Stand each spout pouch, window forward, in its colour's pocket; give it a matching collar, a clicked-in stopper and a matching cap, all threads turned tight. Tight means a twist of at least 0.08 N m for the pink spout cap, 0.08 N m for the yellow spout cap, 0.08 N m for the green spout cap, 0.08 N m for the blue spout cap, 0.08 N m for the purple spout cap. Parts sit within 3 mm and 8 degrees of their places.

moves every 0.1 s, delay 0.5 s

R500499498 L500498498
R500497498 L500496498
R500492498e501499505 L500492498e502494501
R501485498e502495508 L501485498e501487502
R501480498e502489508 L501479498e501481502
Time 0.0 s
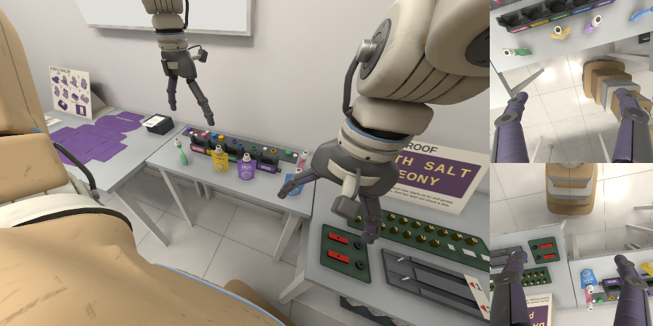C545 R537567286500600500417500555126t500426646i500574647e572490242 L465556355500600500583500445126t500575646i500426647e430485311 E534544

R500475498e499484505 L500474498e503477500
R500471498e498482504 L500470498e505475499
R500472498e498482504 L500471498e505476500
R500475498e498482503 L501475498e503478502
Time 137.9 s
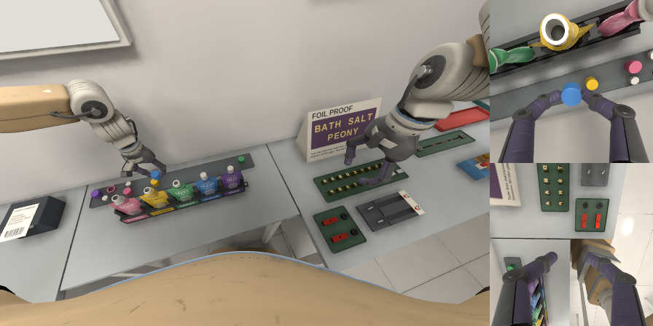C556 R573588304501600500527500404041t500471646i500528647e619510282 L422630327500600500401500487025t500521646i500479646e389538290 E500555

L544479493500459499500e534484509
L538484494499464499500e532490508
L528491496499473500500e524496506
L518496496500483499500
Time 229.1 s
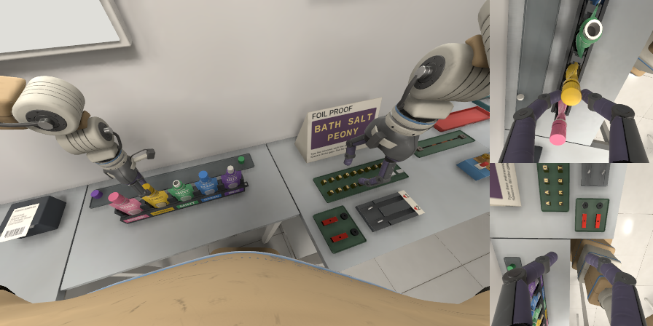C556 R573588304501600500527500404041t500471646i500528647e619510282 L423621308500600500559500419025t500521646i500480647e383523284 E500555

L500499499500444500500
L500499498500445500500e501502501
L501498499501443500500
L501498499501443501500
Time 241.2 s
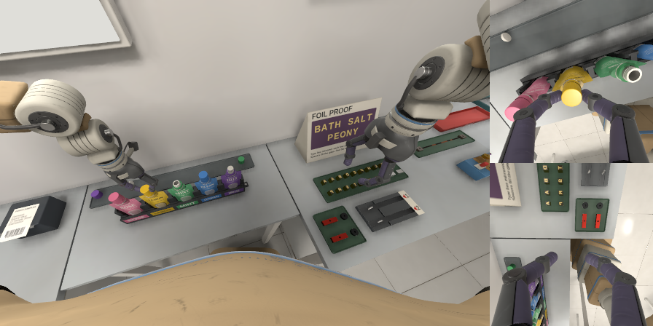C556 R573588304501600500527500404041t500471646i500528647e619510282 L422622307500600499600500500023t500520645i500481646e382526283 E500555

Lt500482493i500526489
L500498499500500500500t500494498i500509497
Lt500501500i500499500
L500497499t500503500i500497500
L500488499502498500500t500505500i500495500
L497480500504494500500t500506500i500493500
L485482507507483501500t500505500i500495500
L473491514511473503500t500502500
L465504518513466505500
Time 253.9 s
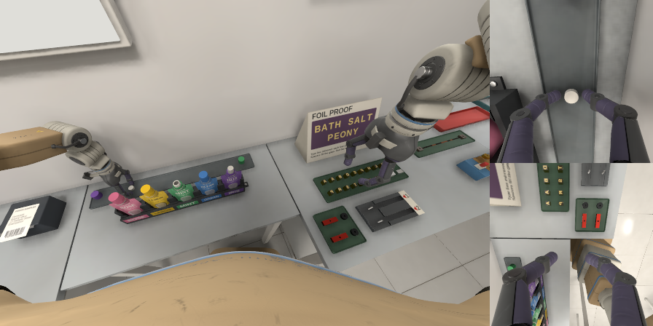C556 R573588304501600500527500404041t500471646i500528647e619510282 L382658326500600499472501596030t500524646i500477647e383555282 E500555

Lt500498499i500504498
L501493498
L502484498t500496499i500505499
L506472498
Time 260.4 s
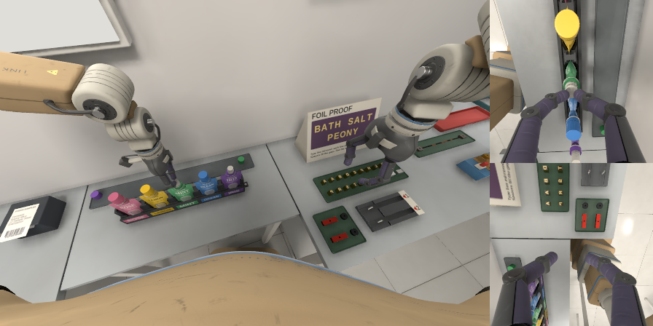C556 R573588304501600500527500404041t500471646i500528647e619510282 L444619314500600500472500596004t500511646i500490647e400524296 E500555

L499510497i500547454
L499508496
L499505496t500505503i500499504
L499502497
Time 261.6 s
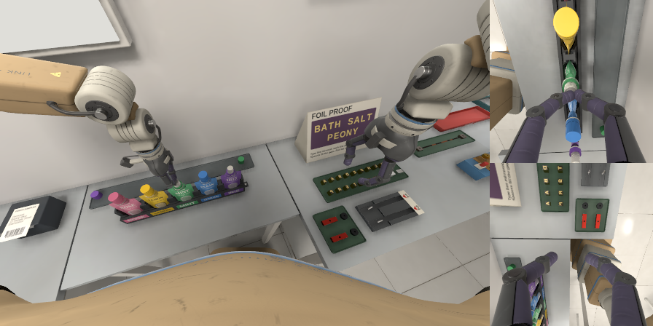C556 R572588305501600500527500404041t500471646i500528647e619510282 L444620314500600501472499596000t500510646i500499644e400525296 E500555

L474482508500479500500t500518501i500476503e483489488
L457490510500469500500t500520502i500474504
L446500509500463500500
L441508506500460500500t500508501i500487502
L441513503500459500500
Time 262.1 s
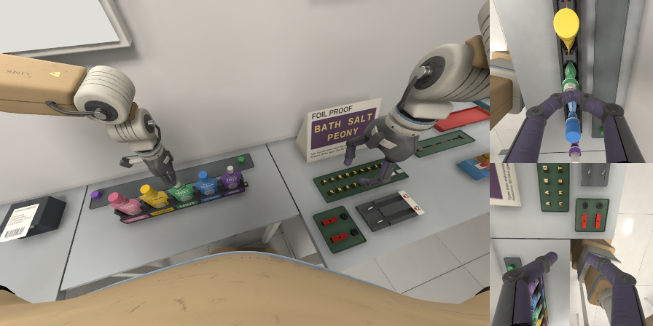C556 R573588304501600500527500404041t500471646i500528647e619510282 L444619314500600501470499596000t500508645i500499643e400524296 E500555

L441516501500459501500
L442518500500459501500e479512480
L444519499500460501500
L443519500501459501500
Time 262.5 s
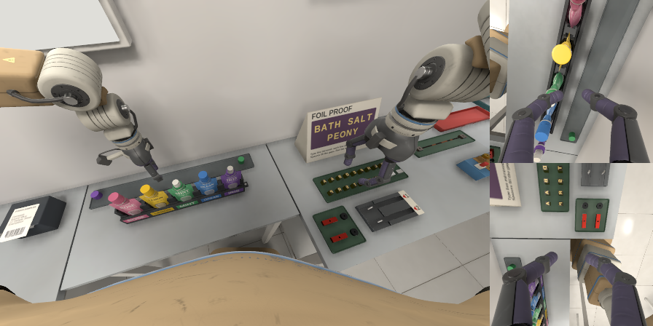C556 R573588304500600500527500404041t500471646i500528647e619510282 L426615319500600501431500572035t500527646i500475647e386524286 E500555

L444520499501459501500
L443522498501459501500
L444523498500459500500
L446523498500460501500
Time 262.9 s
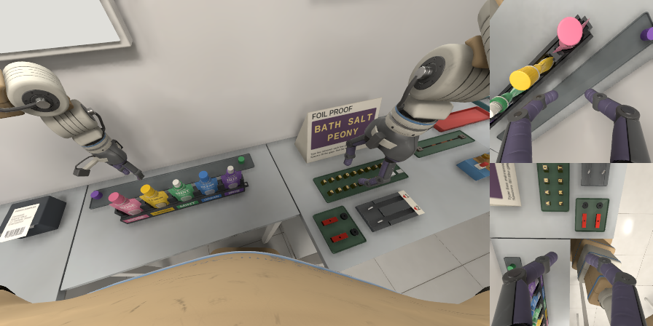C556 R573588304501600500527500404041t500471646i500528647e619510282 L402622320500600500402500522039t500528646i500472647e376529277 E500555

L447524498500460501500
L453522498501463501500
L458521497501467501500
L469518498501474501500
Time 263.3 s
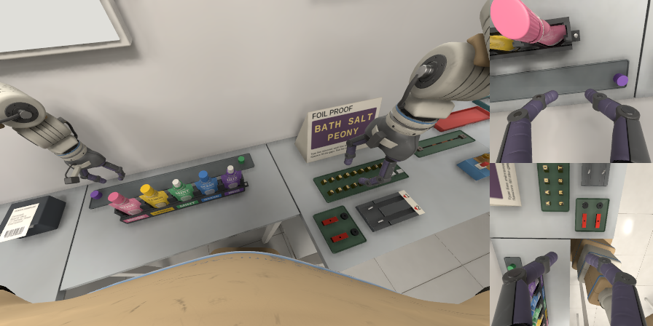C556 R573588304501600500527500404041t500471646i500528647e619510282 L381630320500600500404500471039t500528646i500472647e373534273 E500555

L479515499501481501500
L491507499501490501500
L497502499
hold
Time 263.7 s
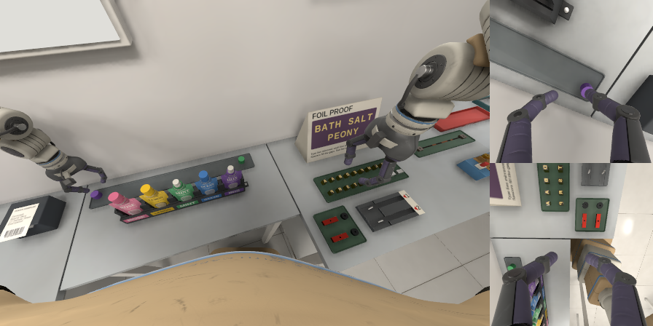C556 R573588304501600500527500404041t500471646i500528647e620510282 L360640319500600499434499424039t500528646i500472647e374542274 E500555

hold
hold
hold
L503497498
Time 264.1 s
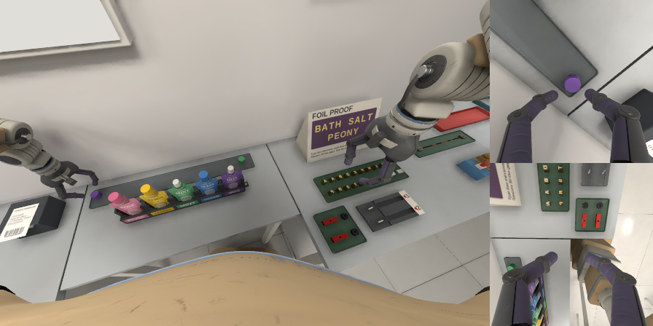C556 R573588304501600500527500404041t500471646i500528647e620510282 L350647318500600500458499409039t500528646i500472647e378550278 E500555

hold
hold
hold
L502503497
L503509496
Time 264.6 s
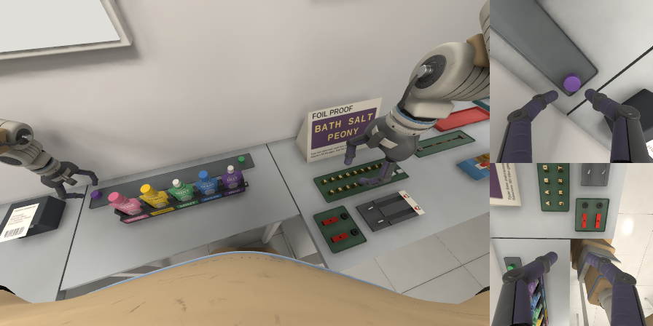C556 R573588304501600500527500404041t500471646i500528647e620510282 L349647319499600500459500409039t500528646i500472647e378550278 E500555

L503514496500500499500
L502515497
L501513498
L501510498
L502505499
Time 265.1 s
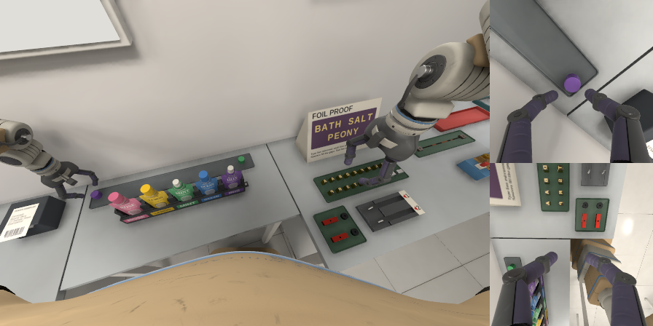C556 R573588304501600500527500404041t500471646i500528647e620510282 L350647318499600500458500409039t500528646i500472647e377550278 E500555

L502502499
hold
L501498498
hold
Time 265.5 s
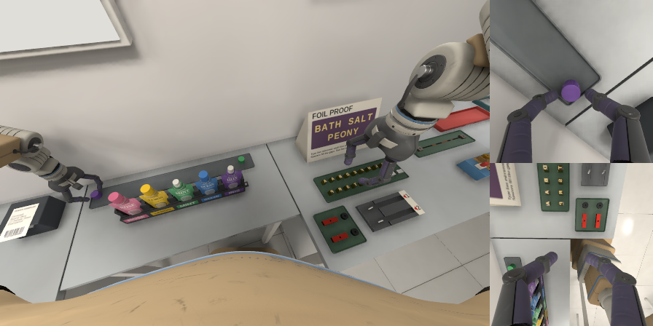C556 R573588304501600500527500404041t500471646i500528647e620510282 L350654318500600500458500409039t500528646i500472647e380555279 E500555

hold
hold
hold
hold
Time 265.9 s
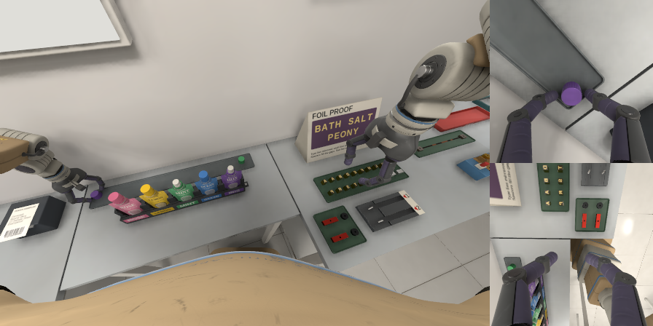C556 R573588304501600500527500404041t500471646i500528647e620510282 L350656318500600500458500409039t500528646i500472647e382557280 E500555

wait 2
Lt500494500i500505500
hold
Lt500494500i500505500
Lt500494500i500505500
Lt500494500i500505500
Lt500499500i500501500
Lt500497498i500506498
Lt500495497i500510496
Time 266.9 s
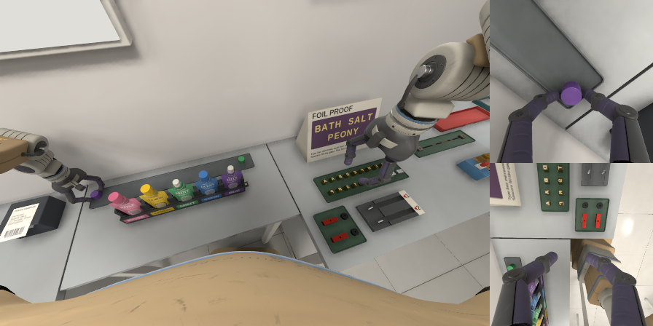C556 R573588304501600500527500404041t500471646i500528647e620510282 L350656318500600500458500409032t500524646i500475647e382557280 E500555

L503494498
L506486498t500494498i500509497
L516480500500499500500
L531477502500498500500i500508498e486474490
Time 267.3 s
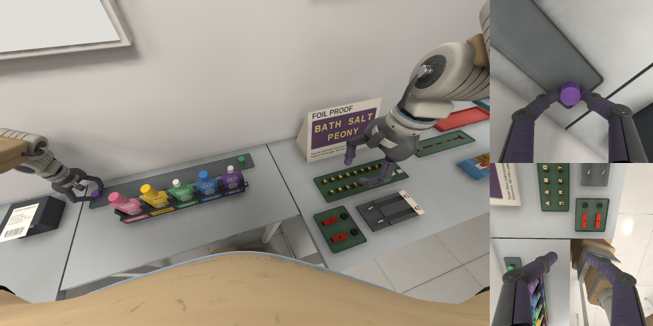C556 R573588304501600500527500404041t500471646i500528647e620510282 L350656318500600500458500409026t500520647i500477647e382557280 E500555

L546477505500497500500
L555477506500497500500
L560477507500497500500
L561476507499497499500
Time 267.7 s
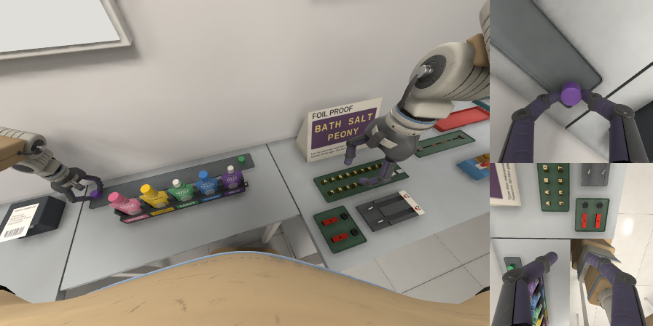C556 R573588304501600500527500404041t500471646i500528647e620510282 L351654318500600500458500409025t500520646i500479646e380555279 E500555

L561477507499497499500
L561478507500497499500
L561479506500497500500e517492521
L561479506499496499500e523488527
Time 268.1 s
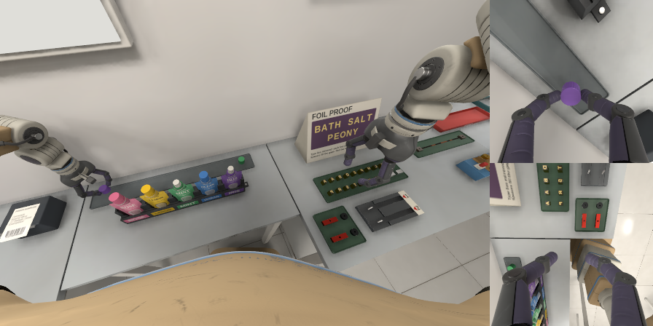C556 R573588304501600500527500404041t500471646i500528647e620510282 L367646320499600500462500408025t500520646i500479646e374546274 E500555

L561479506499496499500e527485529
Re499501501 L560479506500496499500e531482528
L561480505500497500500e535478529
L561479506500497500500e541481528
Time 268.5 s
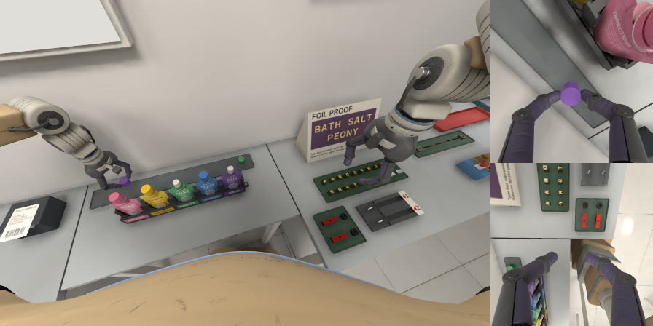C556 R573588304501600500527500404041t500471646i500528647e619510282 L394636324500600500467500406025t500520646i500479646e378542280 E500555

L560481505499497499500e544484525
L561481505500496499500e546484522
L560481504500496500500e547487519
L559481503500497500500e549491516
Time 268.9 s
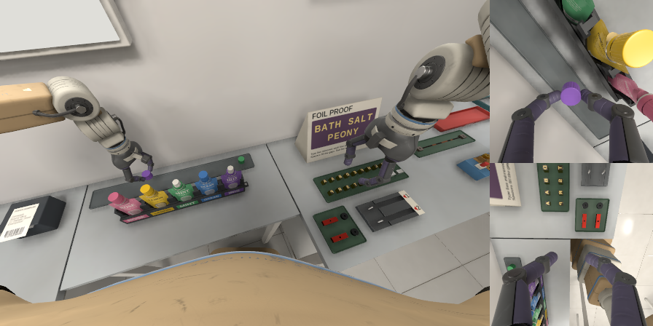C556 R573588304501600500527500404041t500471646i500528647e619510282 L415629326500600500471500404025t500520646i500479646e386537288 E500555

L560482502500497499500e552493513
L560483501500497499500e554488508
L557485500500497499500e554489504
L552487498500497500500
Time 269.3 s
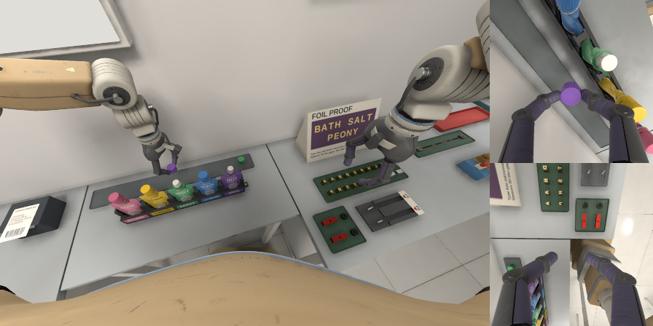C556 R573588304501600500527500404041t500471646i500528647e619510282 L443621330500600500476500403025t500520646i500479646e408528300 E500555

L543490495500497499500
L531496491
L518499492501499499500
hold
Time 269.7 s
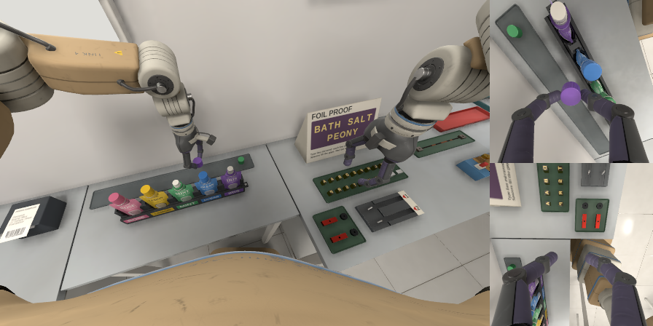C556 R573588304501600500527500404041t500471646i500528647e619510282 L465615331500600499480499402025t500520646i500479646e423525303 E500555

L501499498
hold
hold
hold
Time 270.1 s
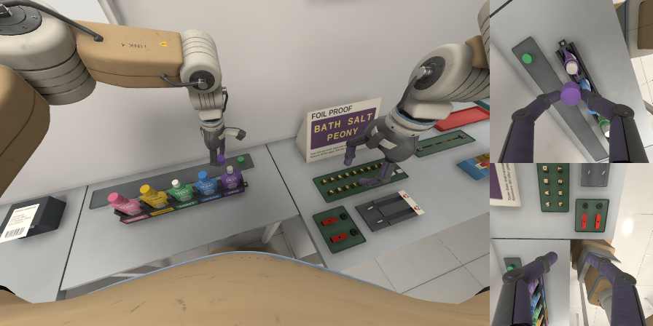C556 R572588304501600500527500404041t500471646i500528647e618510282 L484611329500600499484499401025t500520646i500479646e440523303 E500555

hold
L497499499
L496500499
hold
hold
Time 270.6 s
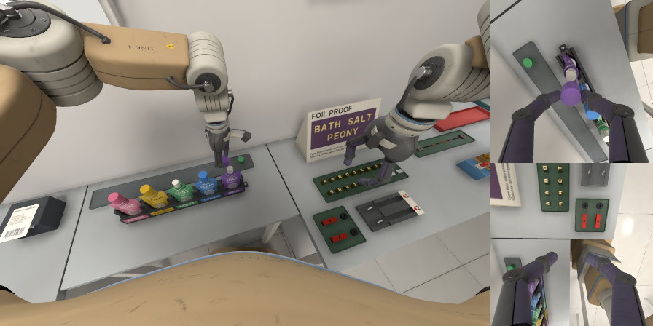C556 R572588304500600500527500404041t500471646i500528647e619510282 L485611329500600500484500401025t500520646i500479646e441524303 E500555

hold
L505501497500496500500
L510503496500493500500
L511506495500493500500
L508507497500495500500
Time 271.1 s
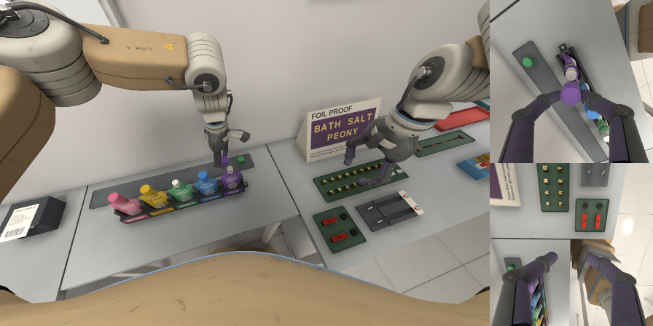C556 R572588304500600500527500404041t500471646i500528647e619510282 L485612329500600500484500401025t500520646i500479646e440524303 E500555

L503508498500497500500
L500509498
L499510498
L499510499
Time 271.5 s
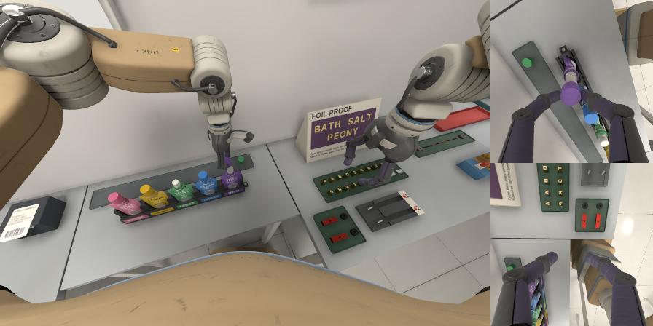C556 R572588304500600500527500404041t500471646i500528647e619510282 L488613328500600500491500400025t500520646i500479646e443526303 E500555

L499509499
L498506498
L498503498
hold
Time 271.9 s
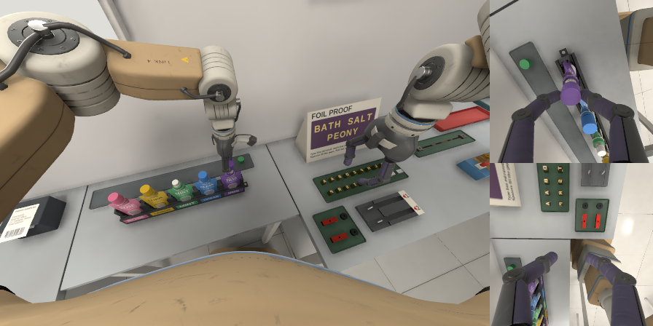C556 R572588304501600500527500404041t500471646i500528647e619510282 L489617328500600499494499400025t500520646i500479646e445528303 E500555

hold
L499499499500513500500t500493498i500511497
L499499499500528500500t500489497i500516495e506493498
L499499499500543500500i500517494
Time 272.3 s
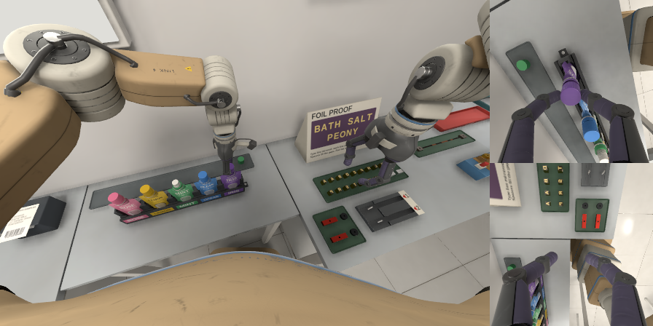C556 R572588304500600500527500404041t500471646i500528647e619510282 L489621328500600499494499400025t500520646i500479646e445531304 E500555

L499499498500552500500t500489496
L499499498500556500500t500489496
L499499498500557499500e507486496
L499499499500557499500
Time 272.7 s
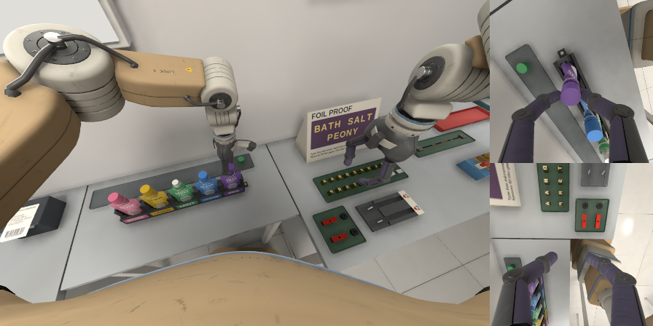C556 R572588304500600500527500404041t500471646i500528647e619510282 L489621328500600499476499403024t500520646i500479646e446529304 E500555

L499499499500558500500
L499499499500558500500e504499499
L499499498500557500500
L498499498500556500500e500504501
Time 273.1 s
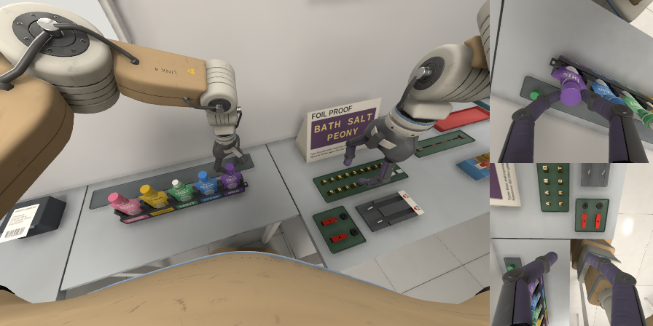C556 R572588304500600500527500404041t500471646i500528647e619510282 L489621328499600500422499438024t500519646i500479646e447526303 E500555

L498499498500557500500
L499499499500557500500e499504501
L499499499500558500500
L499499499500557500500e501502500
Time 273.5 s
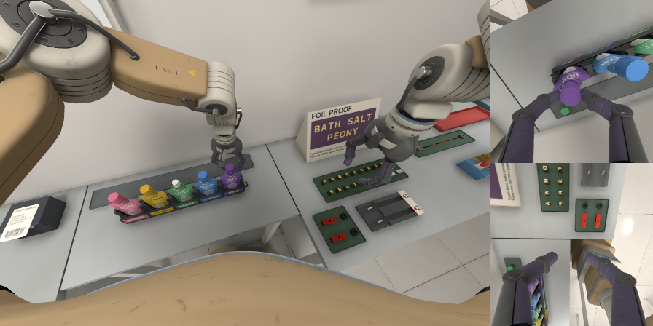C556 R572588304500600500527500404041t500471646i500528647e619510282 L489621328500600500401500514024t500519646i500479646e449522302 E500555

L499499499500557500500e499504501
L499499499500558500500
L499499499500557500500e500501500
L499499498500557499500e498503501
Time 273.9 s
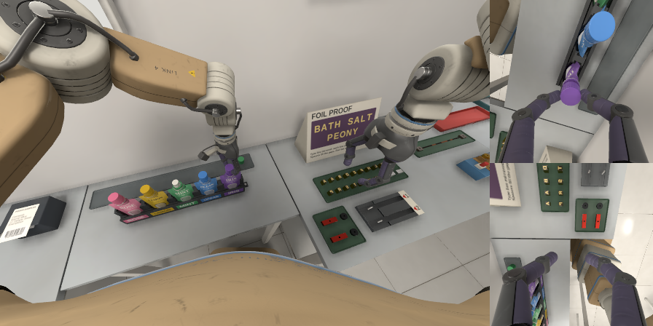C556 R572588304500600500527500404041t500471646i500528647e619510282 L489621328500600500442500581024t500519646i500479646e449522302 E500555

L499499498500558499500e499503501
L499499499501558500500e501501500
L499499499501557500500e502502500
L499499498500557500500e501502500
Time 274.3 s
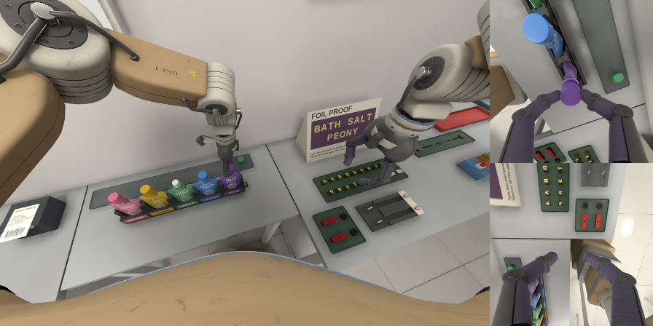C556 R572588304500600500527500404041t500471646i500528647e619510282 L489621328500600500528500596024t500519646i500479646e449522302 E500555

L499499499500558500500
L499499499500558500500e503499499
L498499499500557500500e501501500
L499499498500557499500e500503501
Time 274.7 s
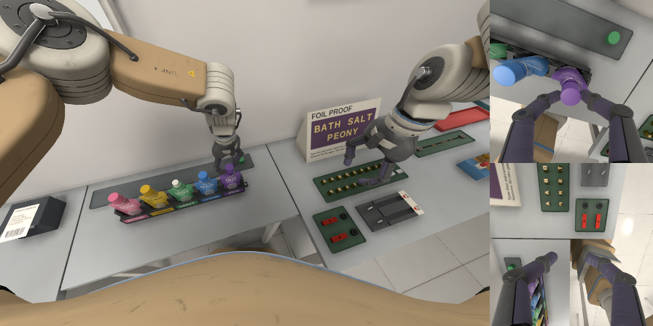C556 R572588304500600500527500404041t500471646i500528647e619510282 L489621328500600500584500555024t500519646i500479646e448522302 E500555

L498499498500556500500
L499499498500551500500e504497498
L499499499500542500500
L499499499500525499500
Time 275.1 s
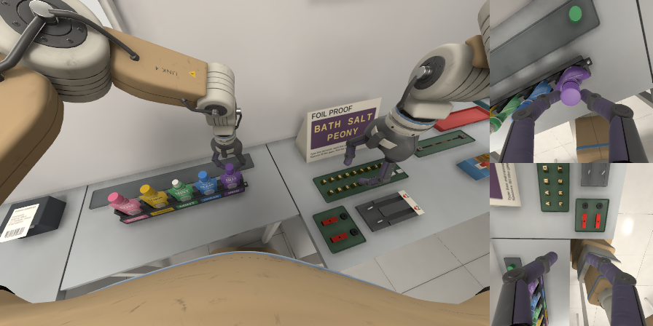C556 R572588304500600500527500404041t500471646i500528647e619510282 L489621328500600500597500477024t500519646i500479646e449521301 E500555

L499499499500510500500
hold
L499499498500500500500
hold
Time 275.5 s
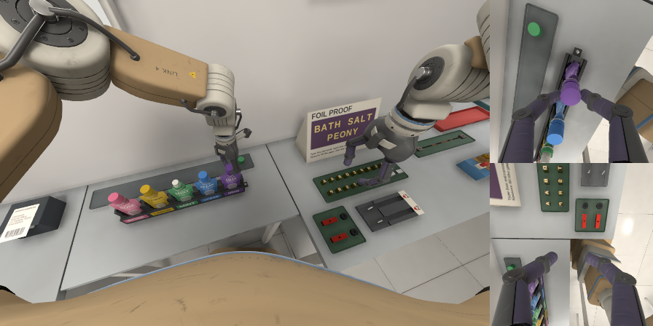C556 R572588304501600500527500404041t500471646i500528647e619510282 L489621328500600500556500417024t500519646i500479646e450521301 E500555

hold
L499499499500499500500t500492497i500513496
L499499499500496500500t500497499i500504499
L499499499500485500500t500501500i500499500
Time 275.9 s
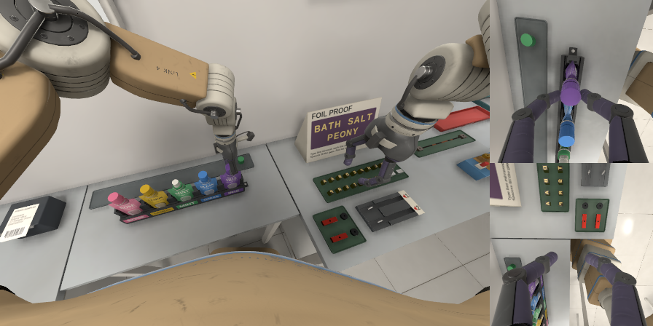C556 R572588304500600500527500404041t500471646i500528647e619510282 L489621328500600500543500410024t500519646i500479646e450520301 E500555

L499499499500473500500t500503500i500497500
L498499499500460500500t500505500i500495500
L498499499501450500500t500507500i500494500
L499499499500446500500t500506500i500496500
L499498499500444500500t500503500
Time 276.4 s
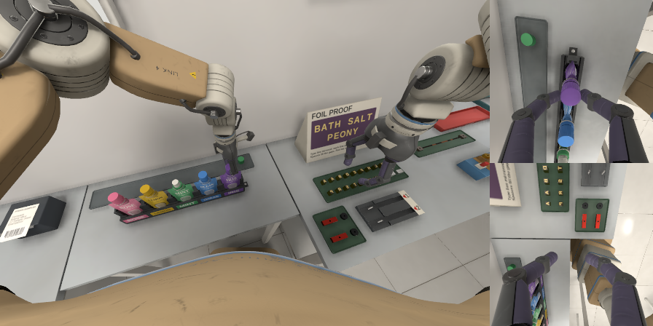C556 R572588304500600500527500404041t500471646i500528647e619510282 L489621328500600499545500410024t500520646i500479646e450520301 E500555

L499499498500445500500
L499499498500444500500
L499499498500444500500
L499499499500445500500
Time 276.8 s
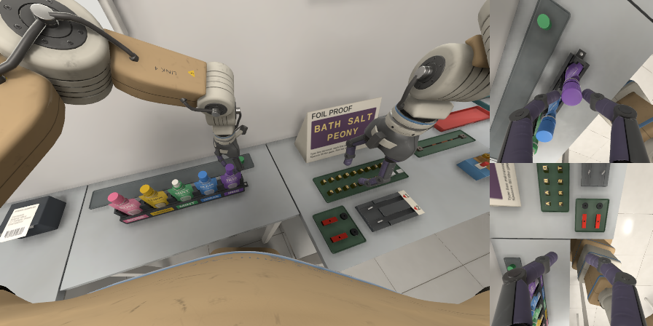C556 R572588304500600500527500404041t500471646i500528647e619510282 L489621328500600500583500444034t500525646i500474646e448523302 E500555

L498499499500445500500e503505499
L498499499500444500500e503501499
L499498498500444500500e503498499
L499498498500444500500e501500500
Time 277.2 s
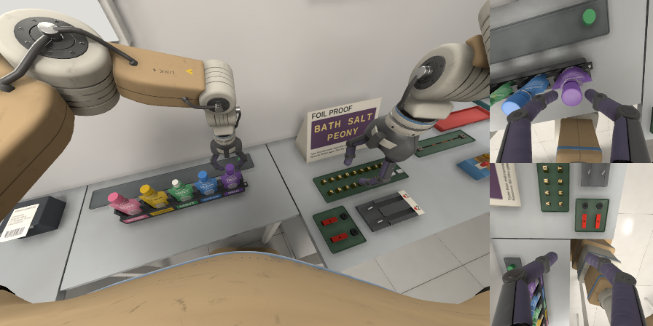C556 R572588304500600500527500404041t500471646i500528647e619510282 L489621328501600500598500521039t500528646i500472646e446528303 E500555

L499498498500443500500e502500500
L499499499500443500500
L499499499500443500500e502501500
L499500498500443500500e503497499
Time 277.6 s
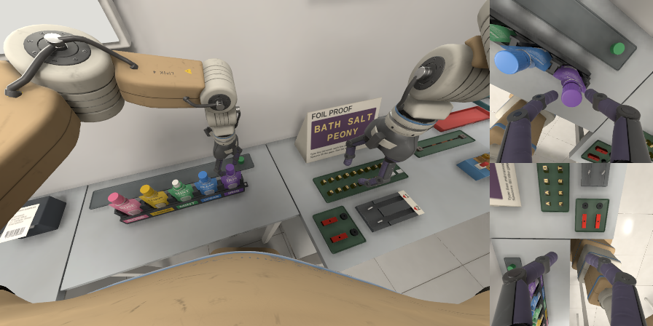C556 R572588304500600500527500404041t500471646i500528647e619510282 L489621328500600500555500584039t500528646i500472646e445531304 E500555

L499498498500444500500
L499498498500446500500e502501500
L498499499500451500500
L499499499500459500500e502500500
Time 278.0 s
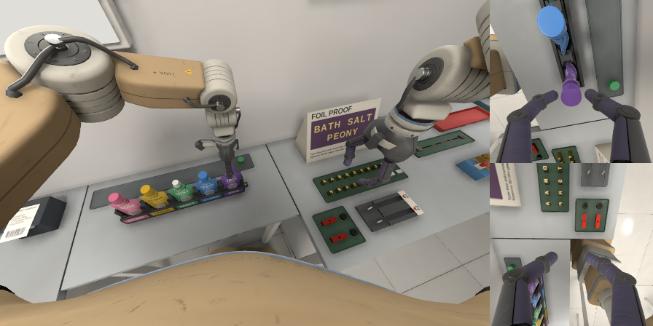C556 R572589304500600500527500404041t500471646i500528647e619510282 L489622328500600500479500598039t500528646i500472646e445532304 E500555

L499499498500475499500
L499498498500490500500
hold
hold
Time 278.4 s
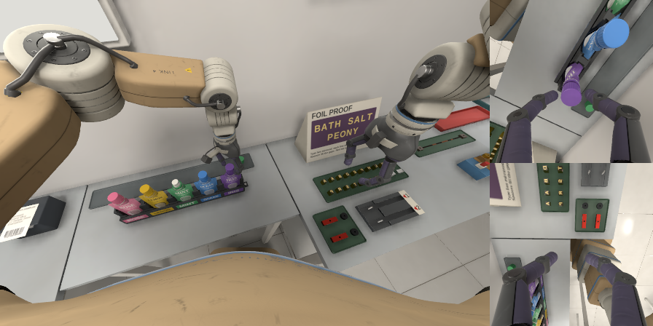C556 R572588304500600500527500404041t500471646i500528647e619510282 L489621328500600500416500554039t500528646i500472646e445531304 E500555

L499499499t500495500i500505500
L499499500500501499500
L499499499500502499500t500495500
L499499499500504500500t500495500i500505500
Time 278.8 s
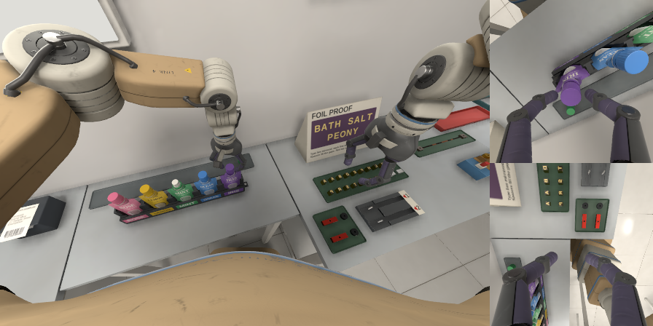C556 R572588304500600500527500404041t500471646i500528647e619510282 L489621328500600500402500518039t500528646i500472646e445531304 E500555

L499499499500513500500t500495500i500505500
L499499499500525500500t500495500i500501500
L498499498500539500500t500497498i500505498
L499499498500550500500t500493497i500512496
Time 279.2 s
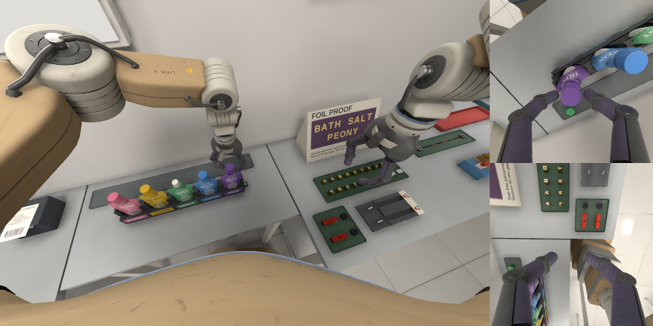C556 R572588304500600500527500404041t500471646i500528647e619510282 L489621328500600500402500518033t500525646i500475646e445531304 E500555

L499499498501556500500t500490496i500518494
L498499499501556500500i500516495e505487497
L498499499500556500500t500489497i500516495
L498498499500557500500
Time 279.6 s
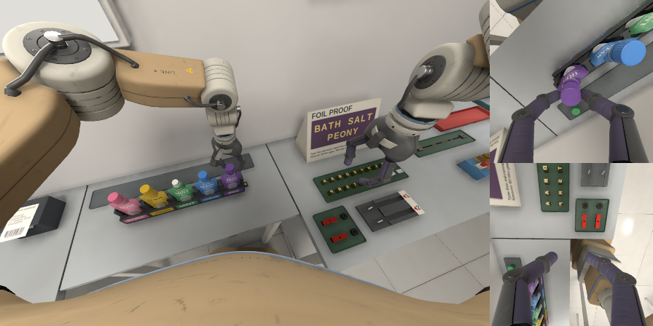C556 R572588304500600500527500404041t500471646i500528647e619510282 L489621328500600500407500536027t500521647i500478647e446530304 E500555

L499499498500558500500
L498499498500557500500t500489496e502498499
L498499499500556500500e500504501
L499499499500555499500e500504501
